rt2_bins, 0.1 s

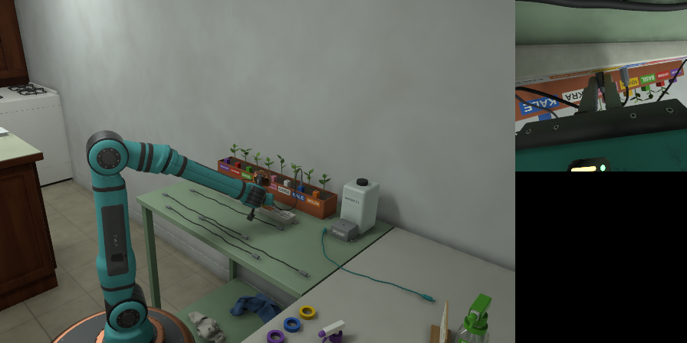R 701 -4 49, 69 54 -49, -62 79 0, 12. Base. Camera -296 -1232 816, 57 73 -37, 79 -61 1

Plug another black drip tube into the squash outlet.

0 128 128 128 128 128 128 255 128 128 128
